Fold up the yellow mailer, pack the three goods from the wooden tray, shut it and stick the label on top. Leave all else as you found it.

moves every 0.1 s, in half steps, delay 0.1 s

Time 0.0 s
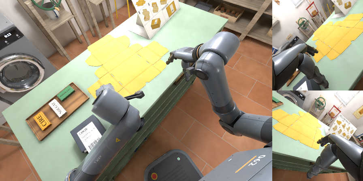C561 R537621345500600500450500587096t517487622i529606624m506607625r482607621e590645291 L468624310500600501551501414096t517513622i529394623m506393625r482393621e438619220

hold
B499500497
B496500489
B492500477
R504498498 B488500466
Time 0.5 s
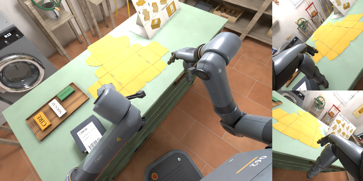C561 R540621344500600500452500588096t517487622i529606623m506607625r482607621e591645290 L470624311500600501549501413096t517513622i529394623m506393625r482393621e438619221

L504498498 B484501456
L504498500 B480501447
R502500498 B477501440
R502500498 B475501434
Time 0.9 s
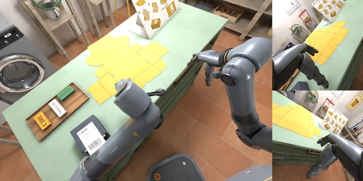C561 R562621338500600500465500594096t517487622i529606623m506607625r482607621e603645279 L488624315500600501536501407096t517513622i529394623m506393625r482393621e443619230

B474502428
L502500498 B472502424
B471502423
R500498498 B471502422
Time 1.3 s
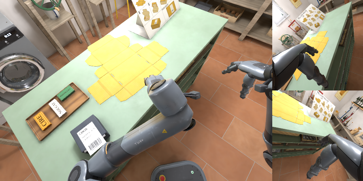C561 R593621323500600500486500599096t517487622i529606623m506607625r482607621e620645256 L516624316500600501515501401096t517513622i529394623m506393625r482393621e453619243

B471502422
B472502425
B474502430
B476502435
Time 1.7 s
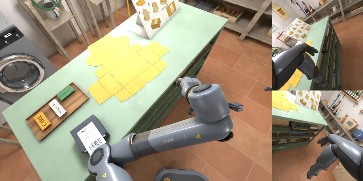C561 R622620299500600500510500600096t517487622i529606623m506607625r482607621e633645228 L546624311500600501491501400096t517513622i529394623m506393625r482393621e467619254

L498500502 B478502443
B481501451
B484501461
B488501469
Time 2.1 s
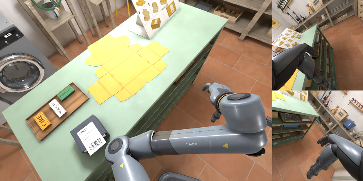C561 R639620277500600501526500596096t517487622i529606623m506607625r482607621e638645204 L565623302501600501474501403096t517513622i529394623m506393625r482393621e479619261

R498500504 L498500502 B492501479
B497501490
R498502504 L498502502 B502501497
B510501496
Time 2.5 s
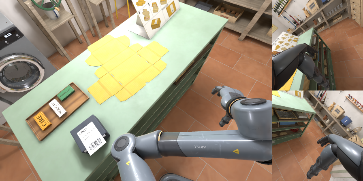C561 R643620271500600501531499595096t517487622i529606623m506607625r482607621e638645196 L571623299501600501469501405096t517513622i529394623m506393625r482393621e484619263

B519500490
B528500483
B536500477
R504502502 L504502504 B544499474
